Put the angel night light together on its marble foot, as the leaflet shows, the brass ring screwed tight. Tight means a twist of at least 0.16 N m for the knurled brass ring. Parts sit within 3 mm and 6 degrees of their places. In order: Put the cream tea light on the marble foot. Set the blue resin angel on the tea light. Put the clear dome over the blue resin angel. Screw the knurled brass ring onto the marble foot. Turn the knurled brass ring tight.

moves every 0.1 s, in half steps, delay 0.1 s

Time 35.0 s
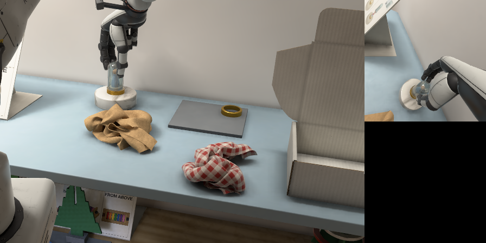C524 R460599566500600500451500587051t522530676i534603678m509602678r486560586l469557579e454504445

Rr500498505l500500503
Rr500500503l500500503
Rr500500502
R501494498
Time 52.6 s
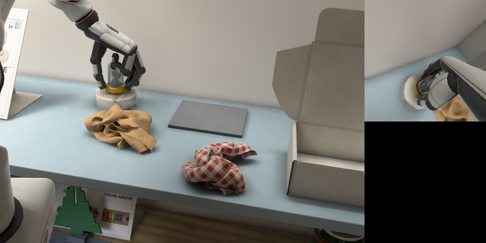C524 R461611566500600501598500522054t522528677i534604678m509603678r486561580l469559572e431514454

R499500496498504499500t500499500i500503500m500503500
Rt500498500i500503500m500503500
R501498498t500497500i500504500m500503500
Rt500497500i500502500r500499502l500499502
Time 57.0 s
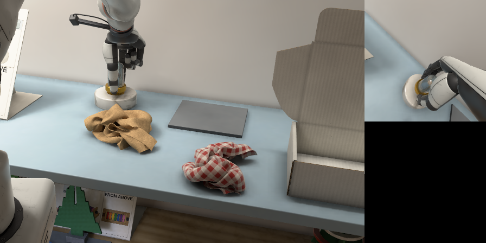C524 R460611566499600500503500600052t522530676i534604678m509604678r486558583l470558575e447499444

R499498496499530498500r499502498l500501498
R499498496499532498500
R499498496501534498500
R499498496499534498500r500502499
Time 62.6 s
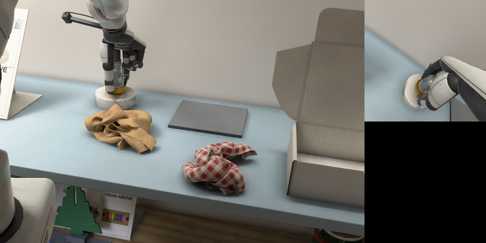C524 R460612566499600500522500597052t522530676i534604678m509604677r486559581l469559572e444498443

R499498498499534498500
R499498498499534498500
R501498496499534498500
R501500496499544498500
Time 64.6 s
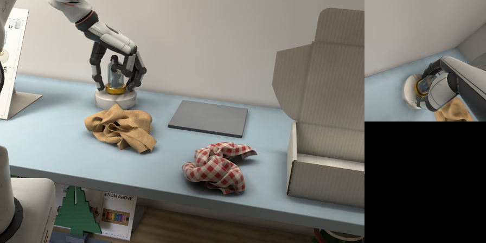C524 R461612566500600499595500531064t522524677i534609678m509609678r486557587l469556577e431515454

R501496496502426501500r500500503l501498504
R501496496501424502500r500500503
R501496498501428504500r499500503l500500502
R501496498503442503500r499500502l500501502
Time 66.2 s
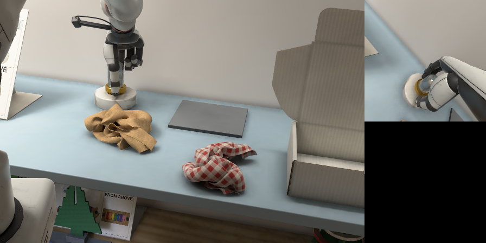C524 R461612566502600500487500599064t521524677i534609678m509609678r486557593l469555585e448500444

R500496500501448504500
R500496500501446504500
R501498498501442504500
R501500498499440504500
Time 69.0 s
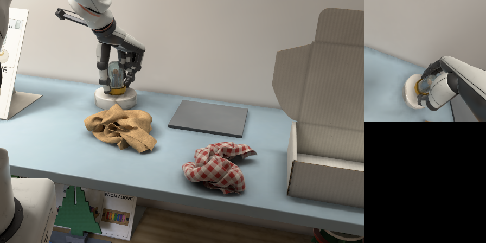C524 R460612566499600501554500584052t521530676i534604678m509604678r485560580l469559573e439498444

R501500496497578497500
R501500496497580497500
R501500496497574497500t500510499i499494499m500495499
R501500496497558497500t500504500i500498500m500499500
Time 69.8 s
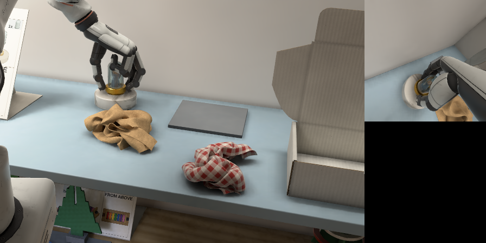C524 R460612566500600500597500524056t522528676i534605678m509605678r485560580l469559573e431517455

R501498498500430500500t500496500i500504500m500504500
R499496498501422502500m500502500
R499496498501426502500m500501500r500499502l500499502
R501496496501430502500r501496505l500500504
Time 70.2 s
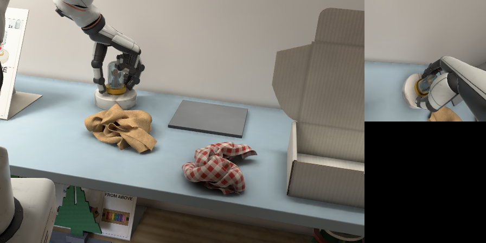C524 R460612566501600499573500568064t522524676i534609678m509608678r485560580l469559573e435504448

R501496498503442503500m500501500r500498508l501498505
R502494499503458503500l501497508
R501494498501466502500r500500503
R501496498501468502500r500500503l501498504
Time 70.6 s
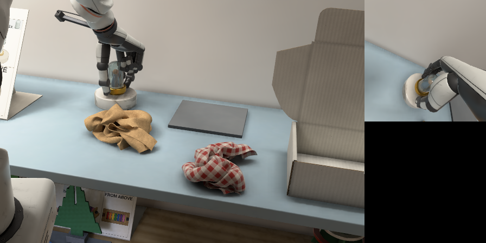C524 R460612566501600499542501591064t522524676i534610678m509609678r486558588l469556581e440499444

R501496498503466503500r500500503l501500502
R502496499501466502500r500500503l501500502
R502496499501468502500r500500503
R502498499501468502500r500500503
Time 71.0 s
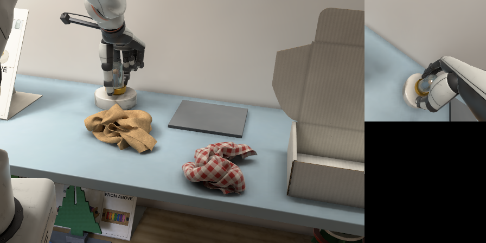C524 R460612566501600499518501598064t522524676i534610678m509609678r486557591l470555584e444498443

R502498501501468502500
R502496501501468502500r500500501
R501496498501466502500
R500496500501460502500
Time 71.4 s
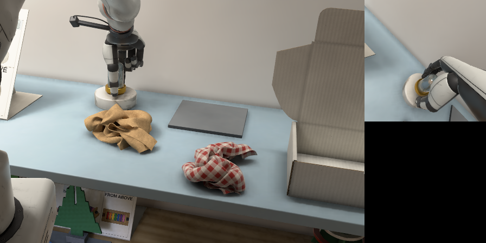C524 R461612566501600499493501600064t522524676i534610678m509609678r486557594l470555584e447500444

R500498500501452502500
R500498500501448502500
R501496498501444502500
R500496500501440504500
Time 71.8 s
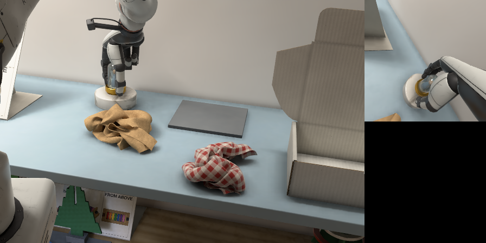C524 R460612566502600500458501591064t522524676i534610678m509609678r486557594l470555584e452505446

R500498500501438504500
R502500499499444504500t500505500i499494499m500495500
R501498498499456502500
Ri500495500m500495500
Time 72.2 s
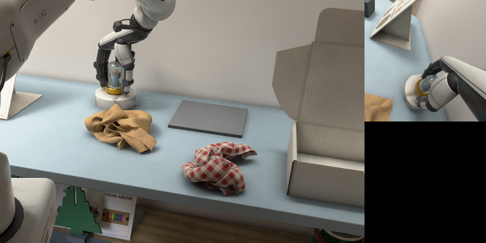C524 R461612566501600500424501565059t522526676i534606678m509606678r486557594l470555584e458520452

R501498498499508502500t500503500i500501500m500496500
R501498498499534502500i500499500m500499500r500500499
R501498496500552500500t500508499i499497500m500497499r500500496l500501497
R499498496500562500500t500513498i499494499m500494498l501501496
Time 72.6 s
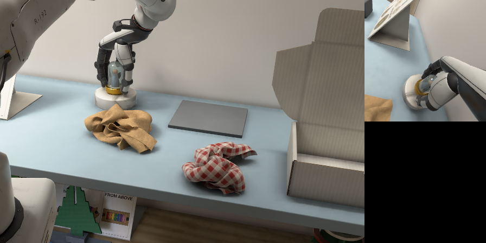C524 R461612566500600500432500573055t522528676i534605678m509605678r486557593l470555584e458520452

R499496498501562498500t501511498m500493498r500500496
R499496498501556498500t501512498i500492499m500491498r500500496l501501496
R501498498501554496500i500493499r500500496
R501498496501552496500r500501496l500501497
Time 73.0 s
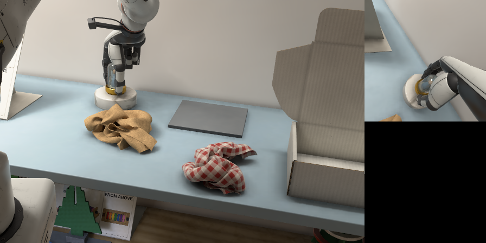C524 R460612566499600499470501595053t522530676i534604678m509605678r486557587l470557579e453506447

R499498496501542496500r500501496l500501497
R499498498501536496500
R501498498501532498500r499501496l500501497
R501498496501532498500
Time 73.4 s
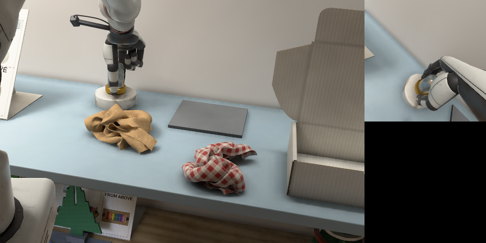C524 R460612566499600500501500600053t522530676i534604678m509604678r486558583l470558575e448500444

R499498496501532498500r500502497l500501497
R499498498499532498500
R499498498499532498500
R499498498499532498500r499502499
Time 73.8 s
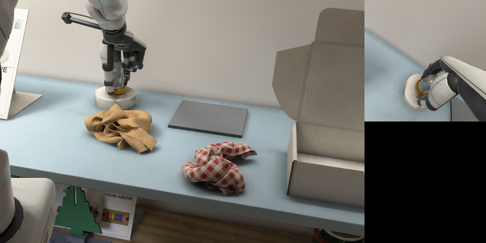C524 R460612566499600500525500597053t522530676i534604678m509604678r486560580l469559572e444498443

R499498496499532498500
R499498496499534498500
R499498496499536498500
R499500498499550498500
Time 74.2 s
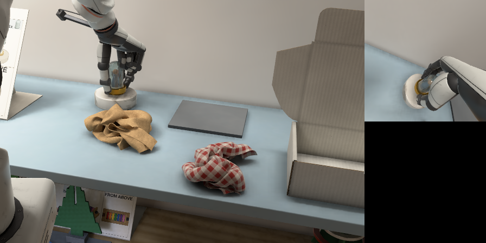C524 R460612566499600500549500587053t522530676i534604678m509604678r486561579l469559572e440498444

R501500498499570498500
R501498496499578498500
R501500496497578495500
R501500498497572497500t500508499i499496500m500495499
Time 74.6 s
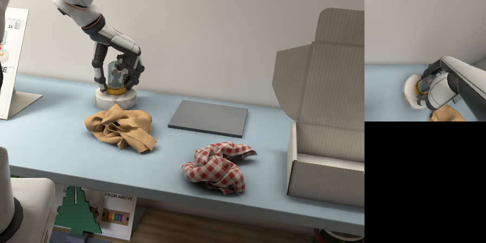C524 R461612566499600501585501552053t523530676i534604678m509604678r486561579l469559572e435504448

R499500498497554497500t499503500i500499500m500499500
R499500496496536499500t499500500i500501500m500501500
R499500496498516499500t500500499i500502500m500502500
R501500496498504499500t500499500i500503500m500503500
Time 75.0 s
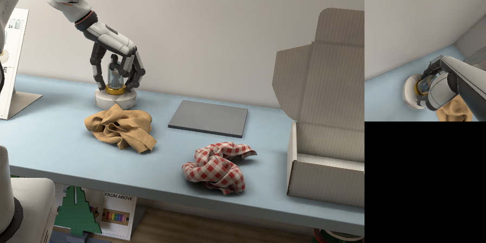C524 R461612566500600501598500518055t522528677i534604678m509605678r486561579l469559572e431518455

Rt500498500i500503500m500503500
Rt500497500i500503500m500503500
Rm500502500
R499498498500496500500r500498503l501498503
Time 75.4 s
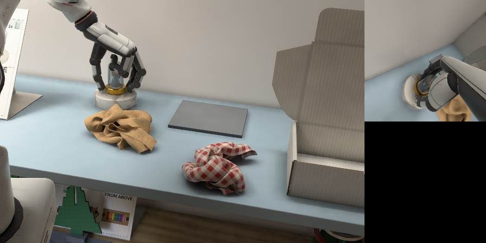C524 R461612566500600500598500518062t522525676i534608678m509608678r486561579l469559572e431519456

R499498498500484500500t499499500r500498505l500498504
R501496498500466500500r501497510l500497508
R501496498502446501500l500499506
R501496498501430502500r500500505l501500503
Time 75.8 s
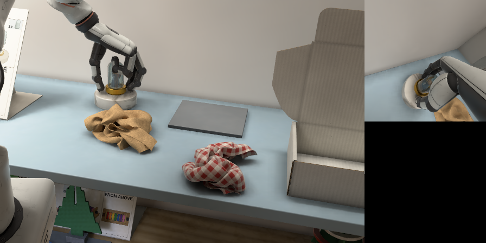C524 R461612566500600499594500535063t522524676i534608678m509609678r486558587l469556579e431514454

R501496496501426502500r499500503l501500502
R501496496501426502500r499500503l501500502
R499498496503432503500l500500502
R501496498503448503500r500499502l500500502
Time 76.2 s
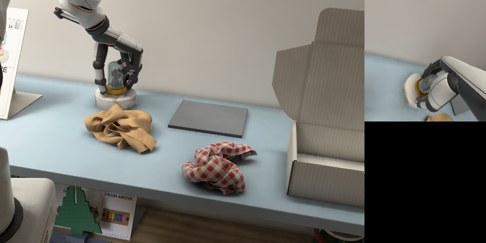C524 R460612566501600498561501579063t522524676i534608678m509609678r486558592l469556582e436501447

R502496499503462503500i499501500
R502496499501466502500l501500502
R502496499501466502500l501499501
R502496499501468502500
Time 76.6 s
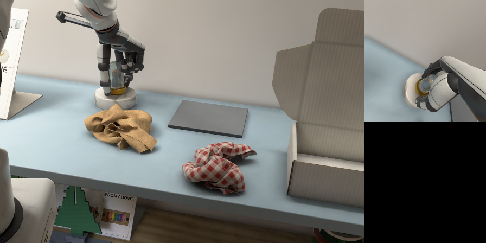C524 R460612566501600499534501594064t522524676i533609678m509609678r486557594l469556584e441498444

R502498499501468502500
R501498498501468502500
R502498499501470502500
R502496499501468502500
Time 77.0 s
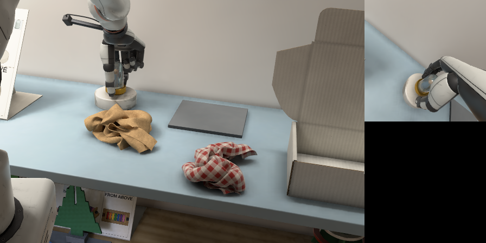C524 R460612566501600499511501599064t522524676i533609678m509609678r486557594l470555584e445498444

R502496501501468502500
R501498498501466502500
R499498498501460502500
R501498498499452504500
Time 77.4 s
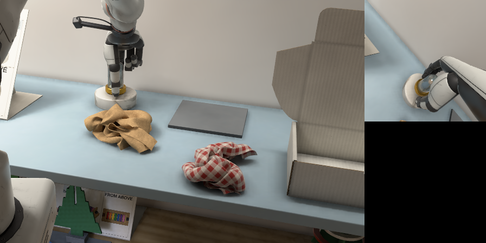C524 R460612566502600500485501599064t522524676i533609678m509609678r486557594l470555584e448500444

R500496500501448504500
R500498500501444504500
R500498500501440504500
R500500500499438502500m500499500
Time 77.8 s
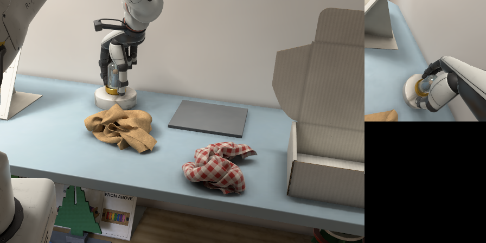C524 R460612566501600500447501585064t522524676i533609678m509609678r486557594l470555584e454508448

R501500498499444502500t500505500i500495500m500494500
R499498498499458504500
R501498496499484504500i500495500m500495500
R501498496499512502500t500499500i501496500m500500499
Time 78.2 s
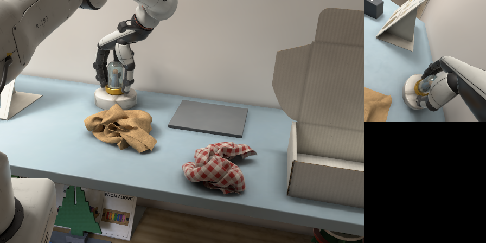C524 R461612566501600501421500561056t522527676i533605678m509604678r486557594l470555584e458525453

R499498498499536502500t500504500i500498500m500496499r500501499
R499498496500554500500t500509499i500496499m499494498r500500496l501501497
R501498496500562500500t501513498i499495499m499492498l501501496
R501498496501560498500r500500496
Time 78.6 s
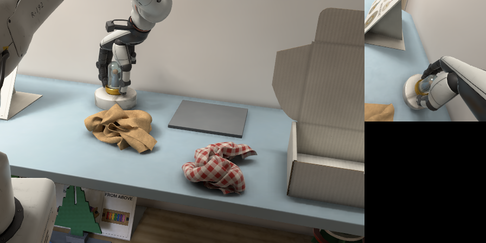C524 R460612566500600500442500581053t521529676i534603678m509604678r486557591l470556582e457515450

R501498498501558498500t501512498i499492499m500491498r500500496l501501496
R501498496501554498500r500501496
R501498496501550496500t500512498m500491498r500501496l500501497
R501498496501542496500r500501496l500501497
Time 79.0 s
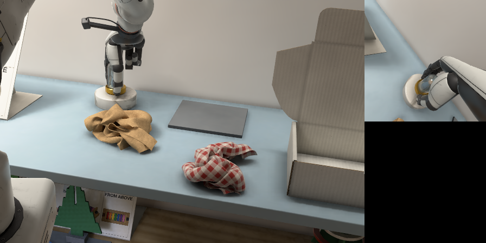C524 R460612566499600500480500598052t522530676i534603678m509604678r486557586l470557578e451503445

R499498496501534498500
R501498496499532498500r500501496l500501497
R501498496499532498500
R499498496499532498500
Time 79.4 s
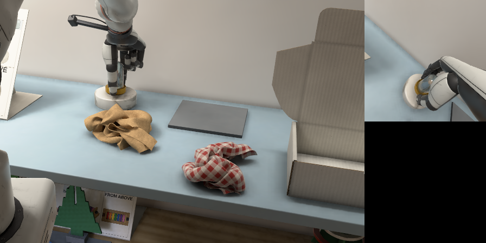C524 R460612566499600500507500600052t522530676i534603678m509603678r486558582l469559574e447499444

R499498496499532498500t499512498r499502498l500501499
R499498496499532498500
R499498496499534498500
R501500496499534498500
